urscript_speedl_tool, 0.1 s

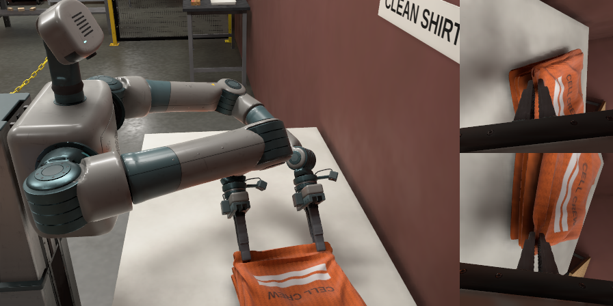R 36 847 959, 15 68 -71, 14 -73 -67, 7. L 243 846 994, 15 68 -71, 14 -73 -67, 8. Base. Camera 1733, 0 48 88, 100 1 0

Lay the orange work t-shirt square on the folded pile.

speedl(in_tool([0.001, 0.022, 0.001, 0.00, 0.00, 0.00]), a=5) # right
rq_move(191) # right
speedl(in_tool([-0.004, 0.021, 0.001, 0.00, 0.00, 0.00]), a=5) # left
rq_move(193) # left
set_base([0.000, 0.000, 0.00])
